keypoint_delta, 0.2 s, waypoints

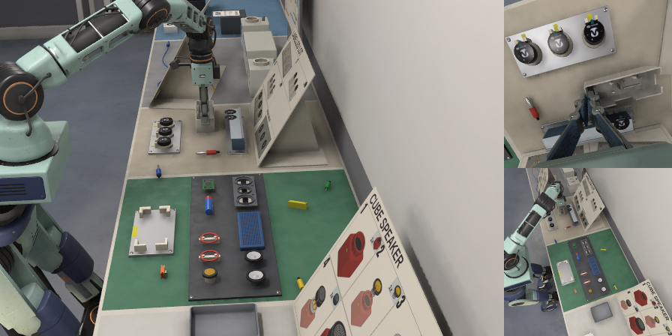R -156 852 1936, 1 100 0, -7 0 100, 2. Base. Camera 894, -1 47 88, 100 2 0

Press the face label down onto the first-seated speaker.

R503498456500500503501500494 B500500500
